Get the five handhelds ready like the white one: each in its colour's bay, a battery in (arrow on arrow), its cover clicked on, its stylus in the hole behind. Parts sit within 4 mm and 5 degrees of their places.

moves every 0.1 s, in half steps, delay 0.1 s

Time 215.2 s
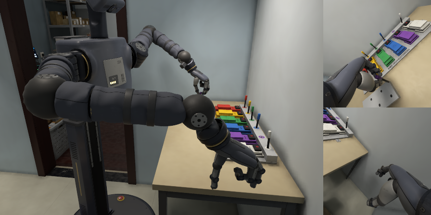C520 R543590364500600500599500513079t515500625i524593626m506594626r490540566l479539560e441535363 L558591551500600500404500528005t515464624i524445626m506443625r490460563l479461557e488517618

L588502393500474500500
L588500393501474498500
L586502395501474498500
L586502393500474500500e617596386
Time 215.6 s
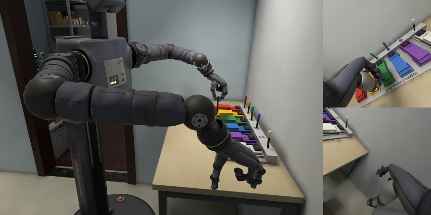C520 R543590364500600500599500513079t515500625i524593626m506594626r490540566l479539560e441535363 L578591528500600500400500509005t515464624i524445626m506443625r490460563l479461557e518545604

L586502393500474500500t501497499i499502499l500500499
L586502393501474498500
L586504393501476498500
L586502395502476500500
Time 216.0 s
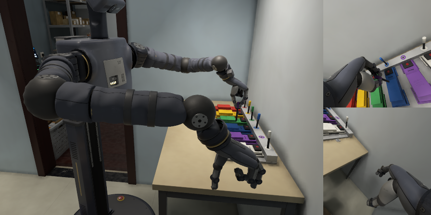C520 R543590363500600500599500513079t515500625i524593626m506594626r490540566l479539560e441535363 L597590504499600499401499489006t515465624i524445625m506444625r490460563l479460556e538557574

L581502400502476500500
L568504416501480498500e531490380
L553504436501486498500e517484408
L534502463501490496500
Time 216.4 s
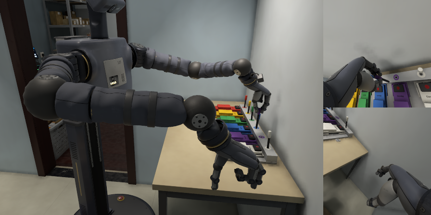C520 R543590363500600500599500513079t515500625i524593626m506594626r490540566l479539560e441535363 L611590485499600500403499474006t515465624i524445625m506444625r490460563l479460556e545556547

L517502486
L508504498
hold
hold
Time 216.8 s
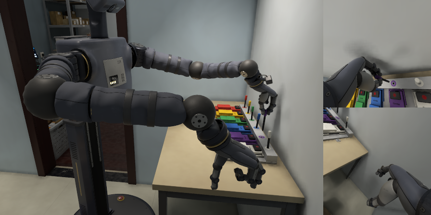C520 R543590363500600500599500513079t515500625i524593626m506594626r490540566l479539560e441535363 L614591483500600500404500472006t515465624i524445625m506444625r490460563l479460556e546556543

L500502500500500500500
hold
hold
L495508495
L489518488
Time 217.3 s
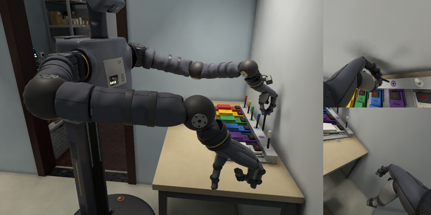C520 R543590363500600500599500513079t515500625i524593626m506594626r490540566l479539560e441535363 L614591483500600500404500472006t515465624i524445625m506444625r490460563l479460556e546556543

L491524488
L497524495500500498500
L500524500
L500524500
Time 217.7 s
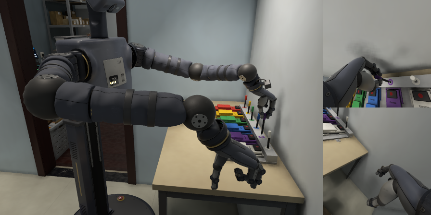C520 R543590363500600500599500513079t515500625i524593626m506594626r490540566l479539560e441535363 L612595481501600500404501472006t515465624i524445625m506444625r490460563l479460556e545558543

L500522500
L498518500
hold
hold
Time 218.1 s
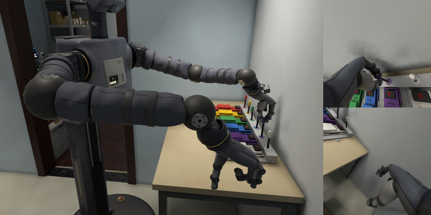C520 R543590363500600500599500513079t515500625i524593626m506594626r490540566l479539560e441535363 L612599481501600500404501472006t515465624i524445625m506444625r490460563l479460556e544560543

hold
L502506501
L502512501
L503518503
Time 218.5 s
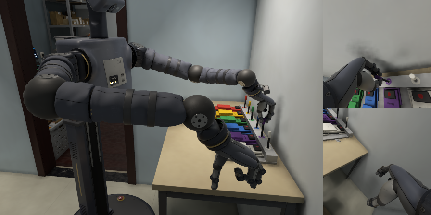C520 R543590363500600500599500513079t515500625i524593626m506594626r490540566l479539560e441535363 L613600481501600500404501472006t515465624i524445625m506444625r490460563l479460556e544561543

L505522505
L505520505
L503514503
Lt499497500
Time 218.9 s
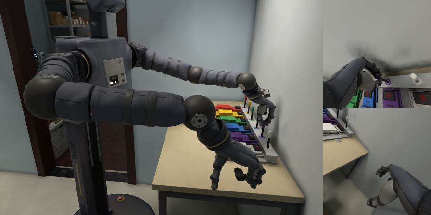C520 R543590363500600500599500513079t515500625i524593626m506594626r490540566l479539560e441535363 L614604482501600500404501472005t515464624i524445625m506444625r490460563l479460556e544562543

L500504500
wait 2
Lt500498499i500501500m500501500
Lt500499500
Lt500501500i500499500m500499500
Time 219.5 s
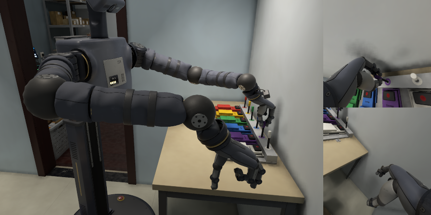C520 R543590363500600500599500513079t515500625i524593626m506594626r490540566l479539560e441535363 L614604482501600500404501472007t515465625i524444625m506443625r490460563l479460556e544562543

Lt500502500i500498500m500498500
Lt500504500i500496500m500496500
Lt500505500i500495500m500495500
Lt500511500i500487500m500489500r500500502l500500501
Lt500512500i500486500m500487500l500500502
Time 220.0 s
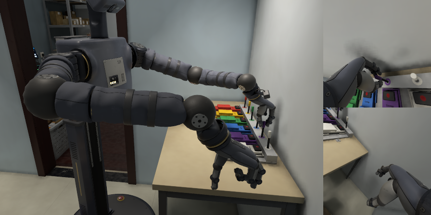C520 R543590363500600500599500513079t515500625i524593626m506594626r490540566l479539560e441535363 L614604482501600500404501472016t515470625i524439625m506438625r490460563l479460556e544562543

Li500489500r500500502
Lr500500502l500500502
hold
hold
L500500500
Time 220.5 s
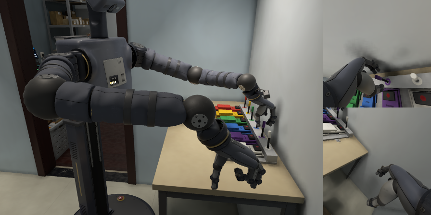C520 R543590363500600500599500513079t515500625i524593626m506594626r490540566l479539560e441535363 L614604482501600500404501472039t514480625i524426625m506426625r490460566l478461559e544562543

L500492500
L500480500
L498458500
L494440501e510470506
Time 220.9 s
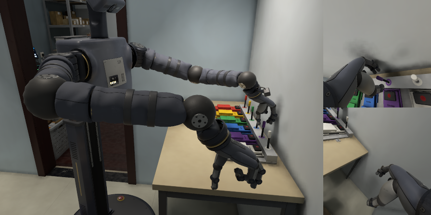C520 R543590363500600500599500513079t515500625i524593626m506594626r490540566l479539560e441535363 L614601482501600500404501472039t514480625i524426625m506426625r490460566l478461559e544561543

L480446503
L462462505
L436482507500500502500
L412496509
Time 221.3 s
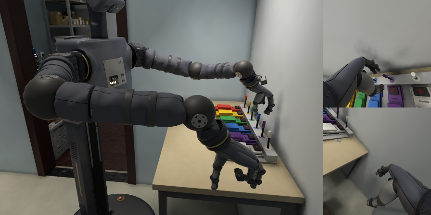C520 R543590363500600500599500513079t515500625i524593626m506594626r490540566l479539560e441535363 L605590483501600500404501472039t514480625i524426625m506426625r490460566l478461559e545558548

L394502511
L389502510e490516535
L403504509e492510527
L425504505
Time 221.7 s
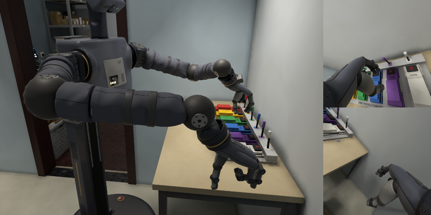C520 R543590363500600500599500513079t515500625i524593626m506594626r490540566l479539560e441535363 L583590485501600500404501472039t514480625i524426625m506426625r490460566l478461559e543561555

L454504505
L478504503
hold
L498502499500500502500
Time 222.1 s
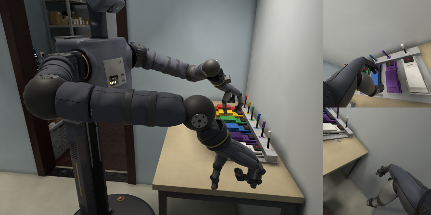C520 R543590363500600500599500513079t515500625i524593626m506594626r490540566l479539560e441535363 L576590486501600500404501472039t514480625i524426625m506426625r490460566l478461559e542563557

hold
hold
hold
hold
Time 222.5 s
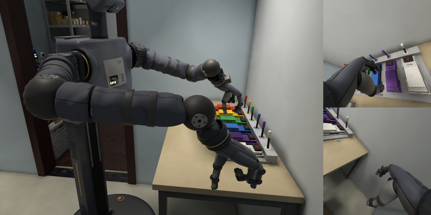C520 R543590363500600500599500513079t515500625i524593626m506594626r490540566l479539560e441535363 L576590486500600500404500472039t514480625i524426625m506426625r490460566l478461559e542563556

hold
hold
hold
hold
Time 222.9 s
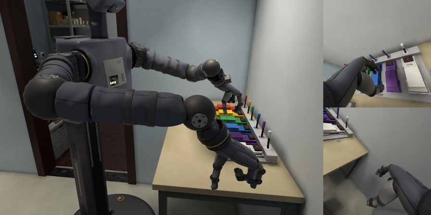C520 R543590363500600500599500513079t515500625i524593626m506594626r490540566l479539560e441535363 L576590486500600500404500472039t514480625i524426625m506426625r490460566l478461559e542563556

hold
hold
hold
hold
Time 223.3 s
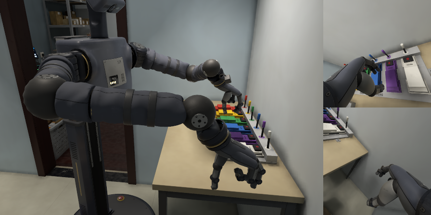C520 R543590363500600500599500513079t515500625i524593626m506594626r490540566l479539560e441535363 L576590486500600500404500472039t514480625i524426625m506426625r490460566l478461559e542563556

done
